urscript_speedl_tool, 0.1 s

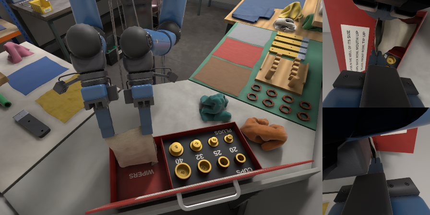R -145 380 235, 16 79 -60, 16 -62 -77, 2. L -46 399 254, 9 79 -61, -15 62 77, 5. Base. Camera 625, -1 77 64, 100 2 0

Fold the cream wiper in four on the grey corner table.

speedl(in_tool([0.003, -0.014, -0.101, 0.00, 0.00, 0.00]), a=5) # right
rq_move(255) # right
speedl(in_tool([0.007, 0.018, -0.101, 0.00, 0.00, 0.00]), a=5) # left
rq_move(255) # left
set_base([0.000, 0.000, 0.00])
